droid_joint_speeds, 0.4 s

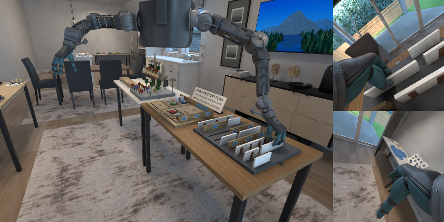R joints 78 110 -97 128 -116 39 -151, 391 -471 1207, 0 0 -100, 100 -1 0, 96, tips 15 -12 123, 21 106 124, 4 106 125, -13 107 122. L joints -17 73 -41 73 -19 -21 132, 292 682 882, 5 4 -100, -74 -67 -6, 3, tips 15 -36 124, 23 -54 126, 6 -54 125, -10 -40 62. Torso joints 618. Base. Camera 1198 328 1366, -90 -24 -37, -26 97 2

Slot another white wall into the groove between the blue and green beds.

[0.00, 0.00, 0.00, 0.00, 0.00, 0.00, 0.01, 0.00, 0.000, 0.000, 0.000, 0.000, 0.000, 0.000, 0.000, 0.000, 0.000, 0.000, 0.000, 0.000, -0.25, 0.39, 0.07, 0.40, 0.10, -0.14, 0.20, 1.00, 0.001, -0.003, 0.001, 0.001, -0.003, 0.001, 0.000, 0.000, 0.000, 0.000, -0.003, -0.009, 0.000, 0.000, 0.000, 0.000]
